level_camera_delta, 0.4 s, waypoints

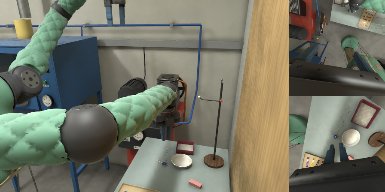R 80 522 827, -1 100 0, 94 1 34, 16. L -119 46 973, 0 100 0, -31 0 -95, 110. Camera 1461, -1 37 93, 100 3 0

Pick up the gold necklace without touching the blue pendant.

R501569554500518499500 L500500500500500500500
